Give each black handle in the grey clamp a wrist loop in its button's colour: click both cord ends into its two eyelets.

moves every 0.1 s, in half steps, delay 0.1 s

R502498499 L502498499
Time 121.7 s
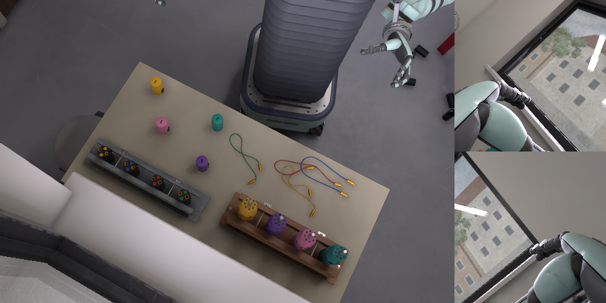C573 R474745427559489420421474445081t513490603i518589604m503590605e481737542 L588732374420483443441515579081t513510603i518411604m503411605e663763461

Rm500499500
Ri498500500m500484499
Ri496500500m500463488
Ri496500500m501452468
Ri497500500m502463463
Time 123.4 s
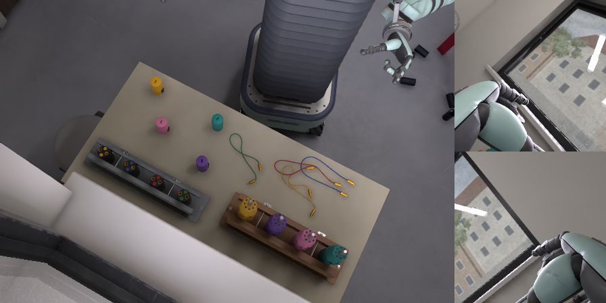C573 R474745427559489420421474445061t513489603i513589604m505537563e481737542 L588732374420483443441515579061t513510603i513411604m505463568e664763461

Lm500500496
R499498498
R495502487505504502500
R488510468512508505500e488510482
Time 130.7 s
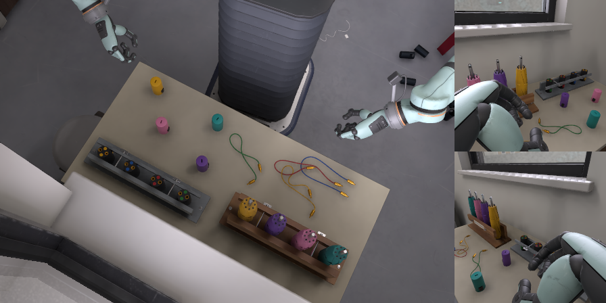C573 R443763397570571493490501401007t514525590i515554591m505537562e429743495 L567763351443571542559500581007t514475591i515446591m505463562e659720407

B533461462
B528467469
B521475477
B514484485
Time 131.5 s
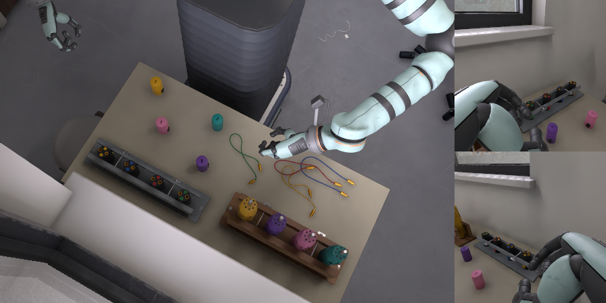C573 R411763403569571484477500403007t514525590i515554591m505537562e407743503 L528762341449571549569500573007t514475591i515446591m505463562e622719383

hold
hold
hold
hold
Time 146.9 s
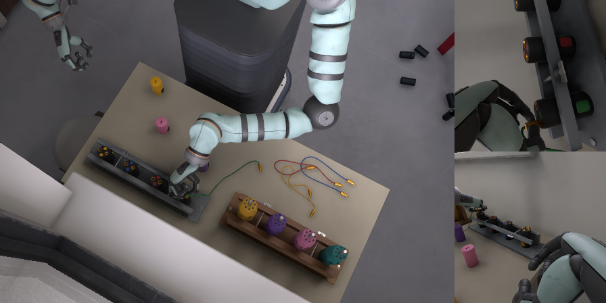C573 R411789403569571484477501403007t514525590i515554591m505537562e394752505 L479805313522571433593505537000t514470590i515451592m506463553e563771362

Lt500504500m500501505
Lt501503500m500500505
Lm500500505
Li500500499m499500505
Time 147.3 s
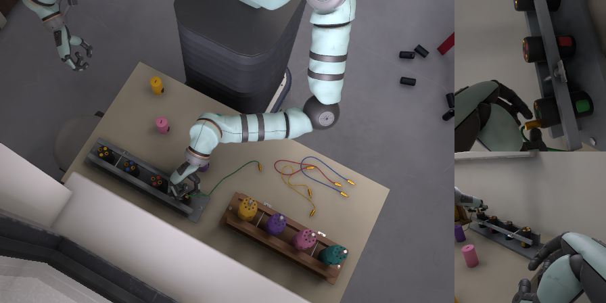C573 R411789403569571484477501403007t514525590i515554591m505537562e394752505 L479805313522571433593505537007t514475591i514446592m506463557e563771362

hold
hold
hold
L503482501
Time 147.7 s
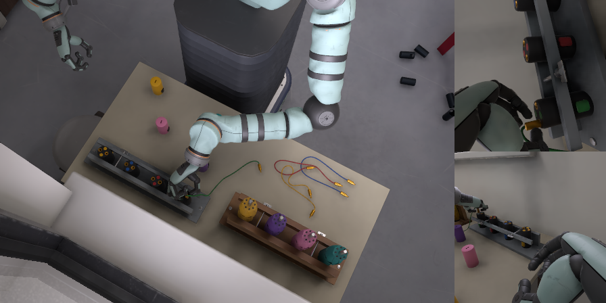C573 R411789403569571484477501403007t514525590i515554591m505537562e394752505 L479805313522571433593505536008t515475590i515446591m505464562e563771362

L504466503503500501500
L509456504508498502500
L514454506515494508500
L518462508523492513500
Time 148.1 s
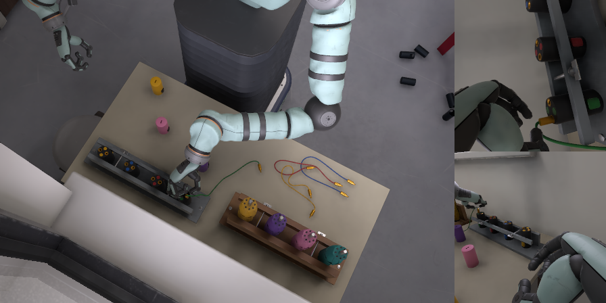C573 R411789403569571484477501403007t514525590i515554591m505537562e394752505 L479799313522573435593505537008t515475590i515446591m505464562e564770361

L522474511528490515500
L524480512531488515500
L524480512531490515500e520494496
L527484513529490516500e525492496
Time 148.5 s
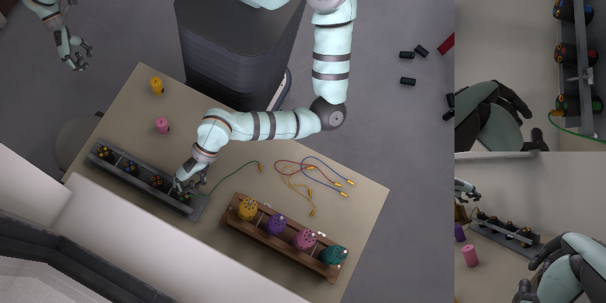C573 R411789403569571484477501403007t514525590i515554591m505537562e394752505 L483794316518587453589506545008t515475590i515446591m505464562e568770361

L532486513530490518500e529496503
L533486514532490517500
L535488515532490517500
L538492516530492518500
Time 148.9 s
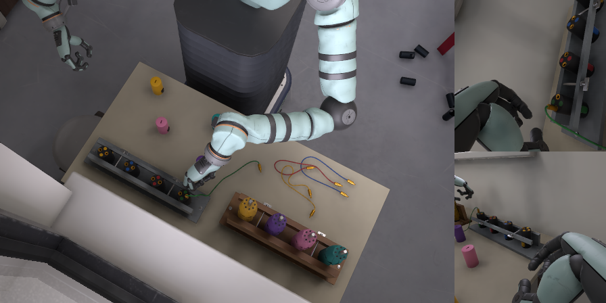C573 R411789403569571484477501403007t514525590i515554591m505537562e394752505 L489791320508597476585506553008t515475590i515446591m505464562e574769361

L540492515530492518500
L541492517530492518500
L543494520528492519500
L547496520528492519500
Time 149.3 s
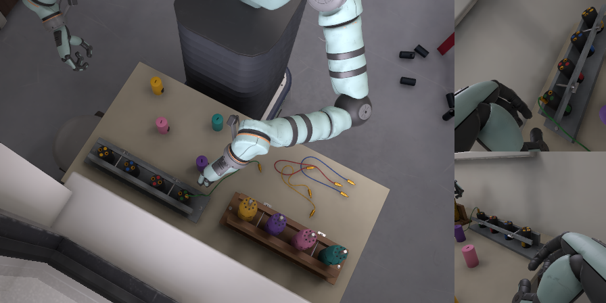C573 R411789403569571484477501403007t514525590i515554591m505537562e394752505 L497790324495600499580504560008t515475590i515446591m505464562e584768364

L550496521529494521500
L552498522529494521500
L555500523529494521500
L557502526529494521500e549506544
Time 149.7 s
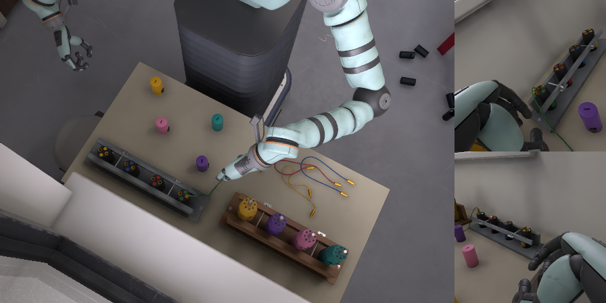C573 R411789403569571484477501403007t514525590i515554591m505537562e394752505 L507789329479596520576503565008t515475590i515446591m505464562e596768371

L558504528527494522500
L560504527526494523500
L558506528526494523500
L551508527527492522500
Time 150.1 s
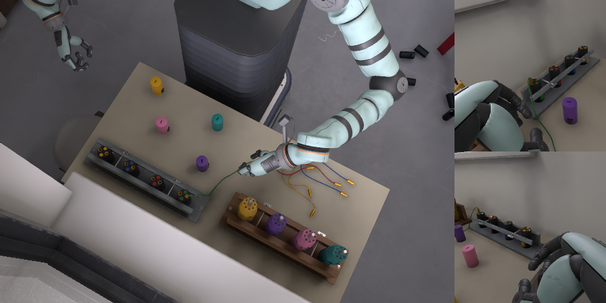C573 R411789403569571484477501403007t514525590i515554591m505537562e394753505 L520790335462584538572502569008t515475590i515446591m505464562e608769382

L541506521525492521500
L523502513514494513500
L507500505505498504500
hold
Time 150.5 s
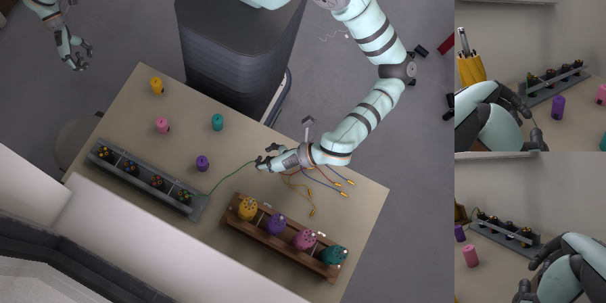C573 R411789403569571484477501403007t514525590i515554591m505537562e394753505 L528791340448571548568501573008t515475590i515446591m505464562e613770392

hold
hold
B500506500
B500516500
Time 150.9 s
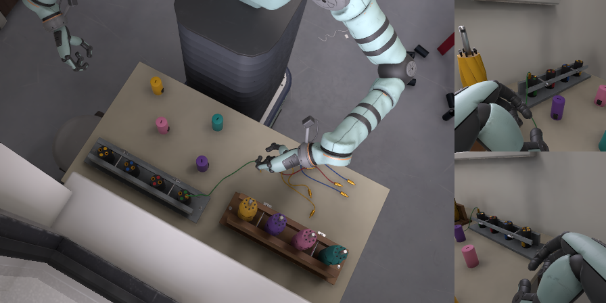C573 R411789403569571484477501403007t514525590i515554591m505537562e394753505 L528791340448570548568500573008t515475590i515446591m505464562e613770392

B499527500
B499538500
B499547500
B499554500
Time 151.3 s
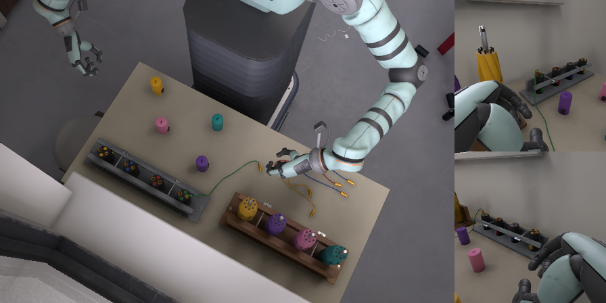C573 R420790398569571484477501403007t514525590i515554591m505537562e404752500 L537791335448571548568500573008t515475590i515446591m505464562e623770387

B499559501
B499563501
B498564500
B498564500
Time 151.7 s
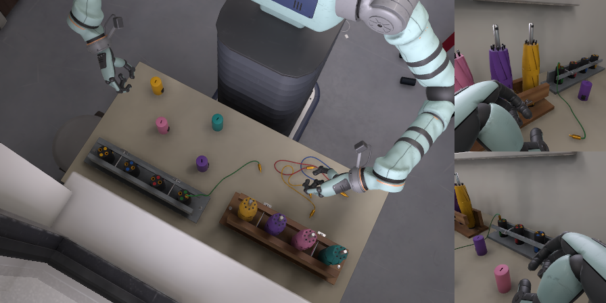C573 R444789386569571485478501403007t514525590i515554591m505537562e427753488 L561791323448571548568500573008t515475590i515446591m505464562e646770375

B499561500
B499556500
B499549501
B499541501
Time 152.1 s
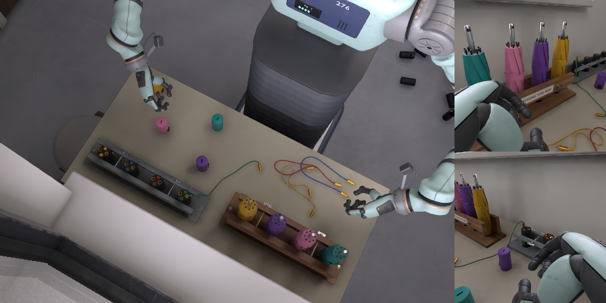C573 R469789374569571485477501403007t514525590i515554591m505537562e451753476 L586791311448570548568500573008t515475590i515446591m505464562e671770363

B499531500
B500520500
B500509500
hold
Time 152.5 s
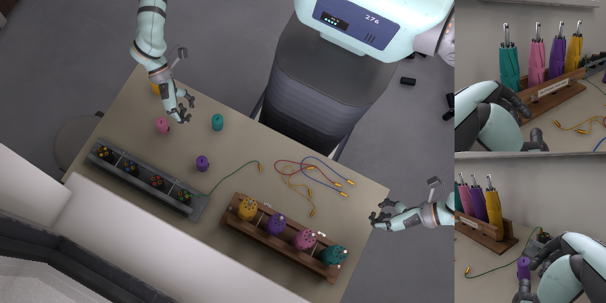C573 R482789367568571485478501403007t514525590i515554591m505537562e464753469 L599791304448570548568500573008t515475590i515446591m505464562e683770356

hold
hold
hold
hold
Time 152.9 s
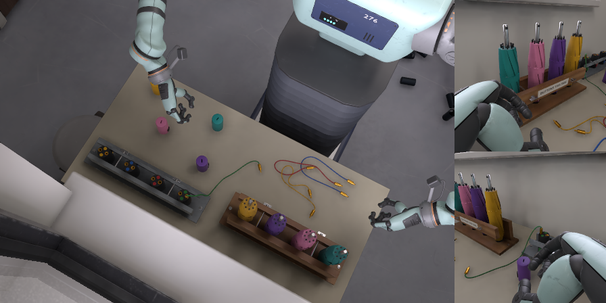C573 R481789367569571485478501403007t514525590i515554591m505537562e465753469 L598791305448571548568500573008t515475590i515446591m505464562e684770356

R516510505509510500500
R528524510515518499500
R532524510519518497500
R531520504522514495500
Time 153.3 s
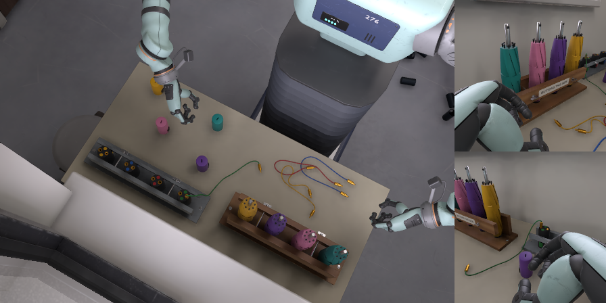C573 R485792368568572484471507405007t514525590i515554591m505537562e464751470 L599791304448570548568500573008t515475590i515446591m505464562e684770356

R532518497522512495500
R533516494522510495500
R535516493523510497500
R536516490523510497500
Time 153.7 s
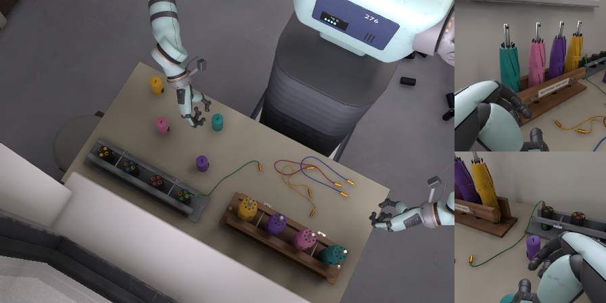C573 R492797368570571490463524410007t514525590i515554591m505537562e462749466 L599791304448571548568500573008t515475590i515446591m505464562e684770356

R535516488523510497500
R536514487522512499500
R541514483520514503500
R542516482518516504500
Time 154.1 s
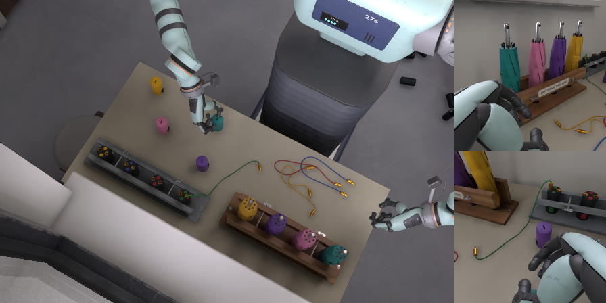C573 R500801365570571497456540420007t514525590i515554591m505537562e461753457 L599791304448571548568500573008t515475590i515446591m505464562e684770356

R544518481514518506500
R546518480511520508500
R547518477506522511500
R547518477499524512500
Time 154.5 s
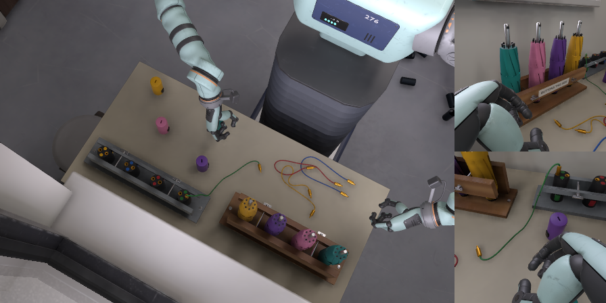C573 R510806360567575496444546431007t514525590i515554591m505537562e463761447 L599791304448571548568500573008t515475590i515446591m505464562e684770356

R546518480493526513500
R542518482490526515500
R538516487485526515500
R533516489482524514500
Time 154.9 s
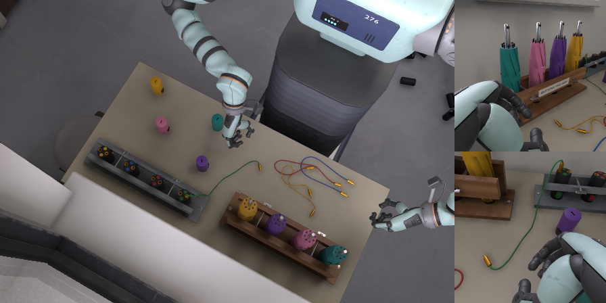C573 R519811355557580481427537442007t514525590i515554591m505537562e473774441 L599791304448571548568500573008t515475590i515446591m505464562e684770356

R527514490482522512500
R523512492482522512500
R520512494479522511500
R518512495479520511500
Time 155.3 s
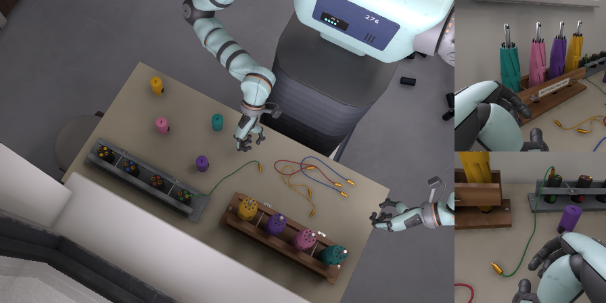C573 R525814351544581461415523452007t514525590i515554591m505537562e485784442 L599791304448570548568500573008t515475590i515446591m505464562e684770356

R514512497479520511500
R512512498477520512500e552524520
R509510500476520510500e559524525
R505508502478518510500e557520526
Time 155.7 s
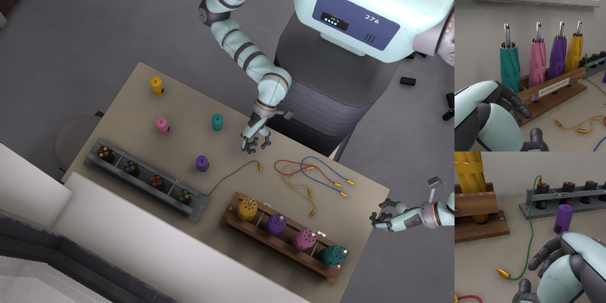C573 R528818350529576442407508464007t514525590i515554591m505537562e497790445 L599791304448570548568500573008t515475590i515446591m505464562e684770356

R503504501486512508500
hold
hold
hold
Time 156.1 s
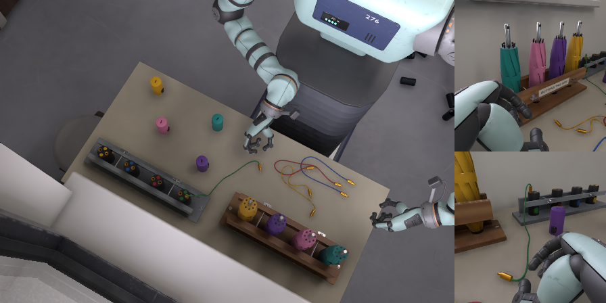C573 R529819349520571432404500472007t514525590i515554591m505537562e505793449 L599791304448570548568500573008t515475590i515446591m505464562e684770356

hold
hold
R500504482e512504489
R500512462e524508476
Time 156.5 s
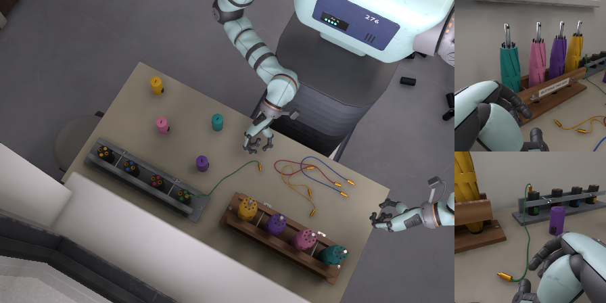C573 R529819348520571432404500472007t514525590i515554591m505537562e504793449 L599791304448570548568500573008t515475590i515446591m505464562e684770356

R500518462498498501500e517506473
R501522472e506504477
R500520484499500498500e500502482
R499516494
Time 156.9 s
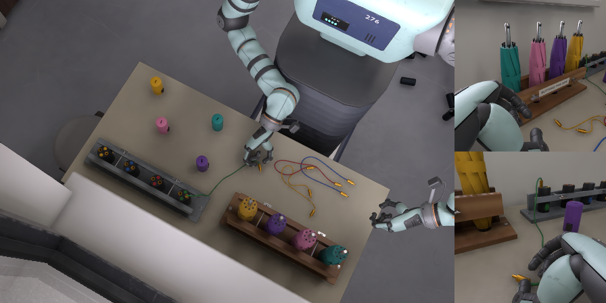C573 R529824340520571432404500471007t514525590i515554591m505537562e508794443 L599791304448570548568500573008t515475590i515446591m505464562e684770356

R499512498
R498508501
R499504503
hold
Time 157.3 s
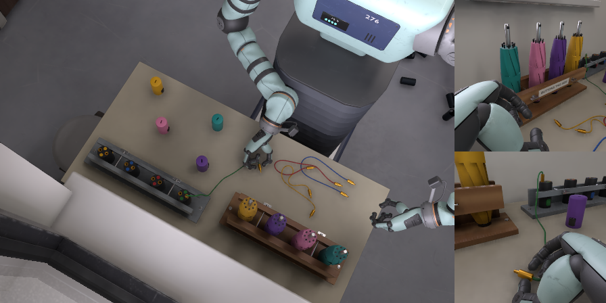C573 R529827340520570432404500471007t514525590i515554591m505537562e508794442 L599791304448570548568500573008t515475590i515446591m505464562e684770356

hold
Rt500502500i500498500
Rt500505500i501496500
hold
Rt500503500i501496500
Rt499502500i500496500
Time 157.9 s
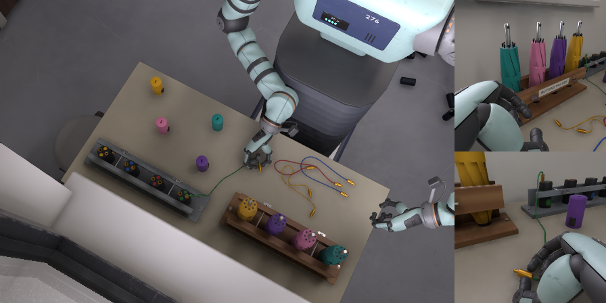C573 R529827340520571432404500471002t515529590i515551591m505537562e508794442 L599791304448570548568500573008t515475590i515446591m505464562e684770356

Ri500496500
Rt499497500i499500500
Rt500501499i500497499m500500499
Rt500504498i501495498m500500498
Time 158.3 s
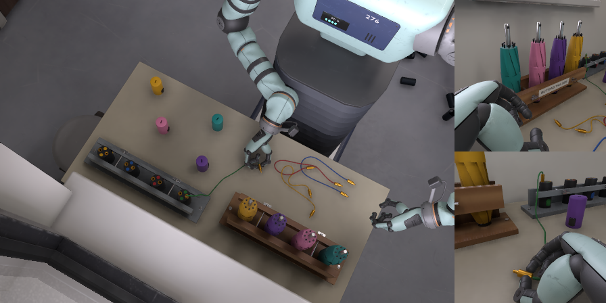C573 R529827340520571432404500471000t515529590i515548592m505537562e508794442 L599791304448570548568500573008t515475590i515446591m505464562e684770356

Rt500506497i501494497m500500497
Rt500506498
R501500502i501495497m500500497
hold
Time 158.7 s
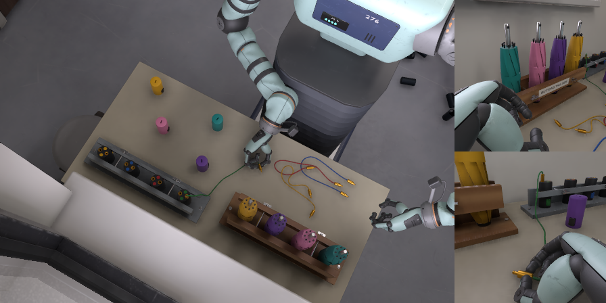C573 R529827340520571432404500471000t515530590i516547591m505537560e508794442 L599791304448570548568500573008t515475590i515446591m505464562e684770356

Rm500500497
hold
R501498502
R499492503500500500500m500500498
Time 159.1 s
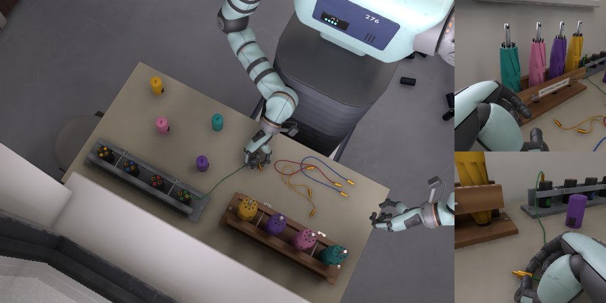C573 R529827340520571432404500471000t515530590i516547591m505537558e508794442 L599791304448570548568500573008t515475590i515446591m505464562e684770356

R499480503501500502500
R497468499504494507500i501495498m500500498
R492464493508488511500t500503499i500497499m500500498
R484468488512482518500t500502499e469490476
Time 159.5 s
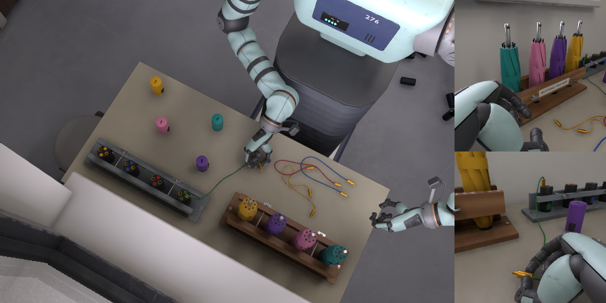C573 R529823339520572434405498469000t514530590i516547591m505537556e508794442 L599791304448570548568500573008t515475590i515446591m505464562e684770356

R479476486515478524500m501500500e459486470
R474478485516478526500t501502499m500500501e456482469
R468476483516478526500
R464476483515478524500
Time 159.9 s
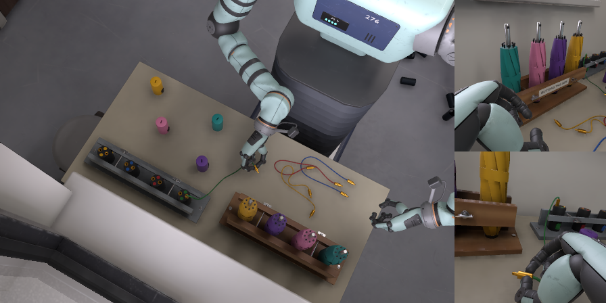C573 R524818336516582445412487455000t514530590i515547592m506537555e500791435 L599791304448570548568500573008t515475590i515446591m505464562e684770356

R458474481516478526500
R451470481516478526500
R446468479514480526500e442462467
R443466478514480526500
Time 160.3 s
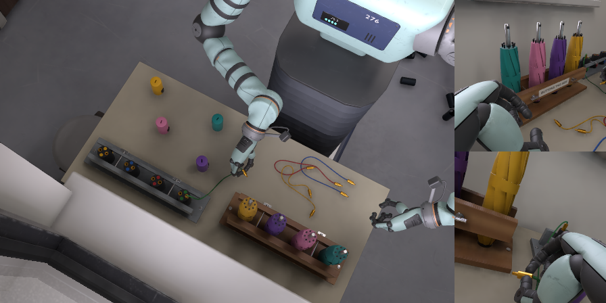C573 R515813332507590458425477438000t515530590i515547592m505537555e490786429 L599791304448570548568500573008t515475590i515446591m505464562e684770356

R440464477515480528500
R439462478515482528500
R440464480514482526500
R442464481516480526500e452444473
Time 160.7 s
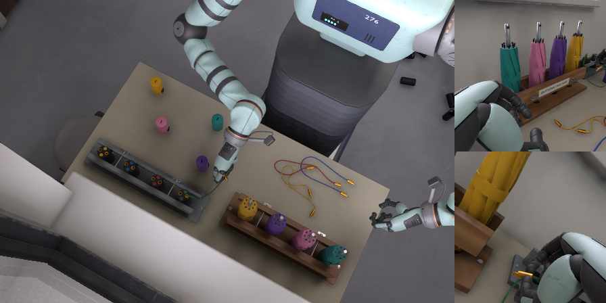C573 R501806327493595468441470425000t515530590i515547592m505537555e478776422 L599791304448570548568500573008t515475590i515446591m505464562e684770356

R444466480517480527500e456442473
R448470480517480527500e465448478
R452472482516480526500e471452479
R458476486516480526500e476454481
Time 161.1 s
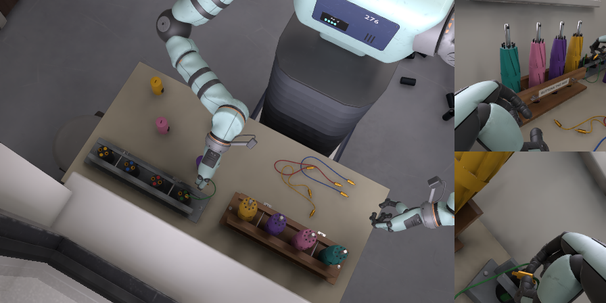C573 R488799322477595478460470413000t515530590i515547592m505537555e469764417 L599791304448570548568500573008t515475590i515446591m505464562e684770356

R463480486516480526500e481458481
R468486487518480525500
R473490487518478525500
R476492488517478523500
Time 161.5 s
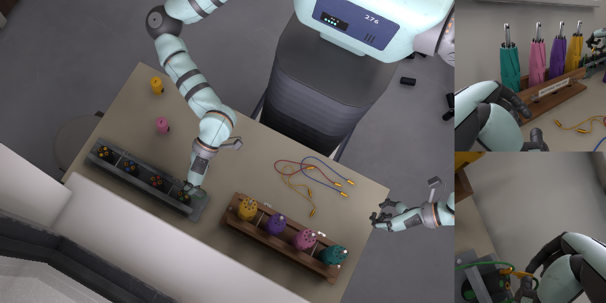C573 R479796319461591485480476405000t515530590i515547592m505537555e464755413 L599791304448570548568500573008t515475590i515446591m505464562e684770356

R480496492517478523500
R486500494517476523500
R489504492517476523500
R493512495517476523500
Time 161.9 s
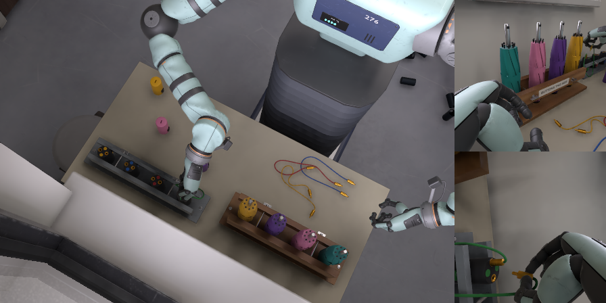C573 R474795316447584489501487401000t515530590i515547592m505537555e462749409 L599791304448570548568500573008t515475590i515446591m505464562e684770356

R496516497516478521500
R500508500509488513500
hold
hold
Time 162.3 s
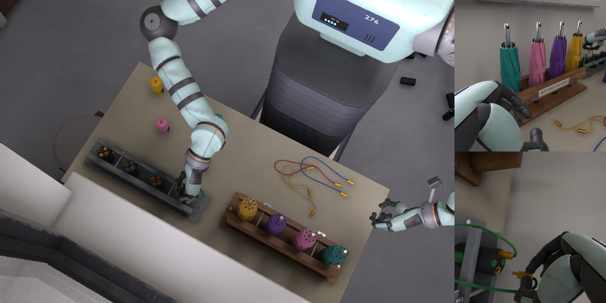C573 R473798315437577489516499401000t515530590i515547592m505537555e463747407 L599791304448570548568500573008t515475590i515446591m505464562e684770356

R501508506493500504500
R502520508489498508500
R501518506492500506500
R500512504e505508497
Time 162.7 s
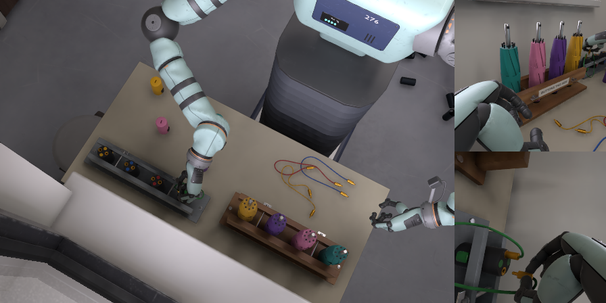C573 R473800316435574486517496402000t515530590i515547592m505537555e463749408 L599791304448570548568500573008t515475590i515446591m505464562e684770356

R501506502498514501500e511510487
R501504502498526501500
R501502502500530500500
R500500500500530500500
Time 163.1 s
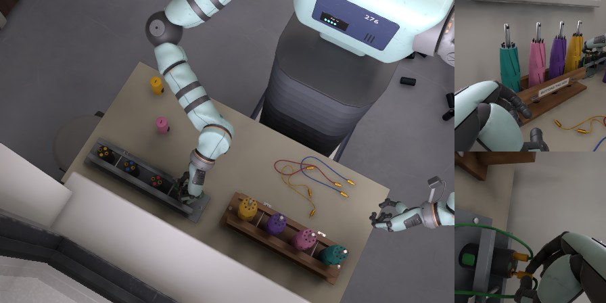C573 R473803316432573491507494400000t515530590i515547592m505537555e466753406 L599791304448570548568500573008t515475590i515446591m505464562e684770356

R501500502500518500500t500503499m500500501
Rt500504498m501500500
Ri501496498m500500499
Rt500505498i501495498m500500498
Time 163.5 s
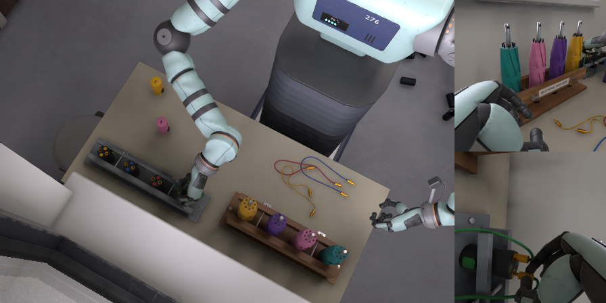C573 R473803316432573501493495400000t514530590i515547592m505537556e470756403 L599791304448570548568500573008t515475590i515446591m505464562e684770356

Ri501496498
R499500503t501508497i502493496
R499502503t502512494i503488493
R500504504500488500500t502514492i502486490
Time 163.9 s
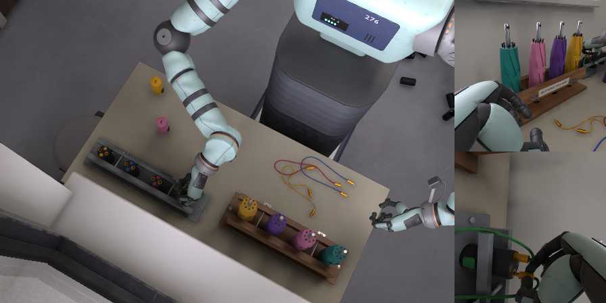C573 R473803316432573501493495400000t514530590i516547592m505537554e470756403 L599791304448570548568500573008t515475590i515446591m505464562e684770356

R498508505500474500500t503516490i503484488
R497510506500468500500t504518489i504482486m500501499
R498512505500470500500t505518489
R498514505502480499500
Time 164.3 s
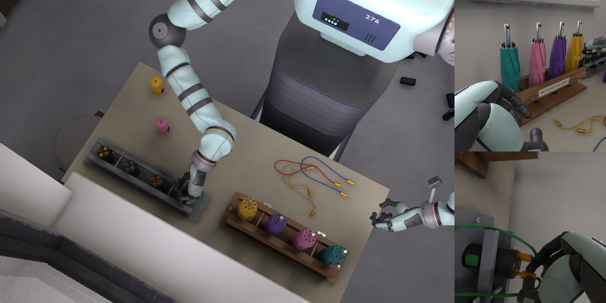C573 R473804316432573490508494401000t512531589i515547592m505537553e466753407 L599791304448570548568500573008t515475590i515446591m505464562e684770356

R498514505
R500516504
R500518504
hold
